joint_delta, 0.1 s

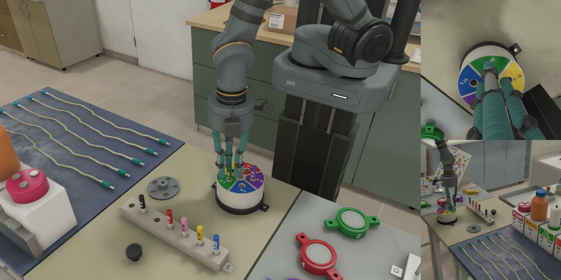R joints -49 85 34 126 -5 23 -48, 408 -57 108, 0 0 -100, 9 -100 0, 26. Torso joints 876. Camera 952 271 657, -66 -47 -59, -57 82 -1

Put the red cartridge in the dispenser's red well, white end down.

R520473438490475583498500
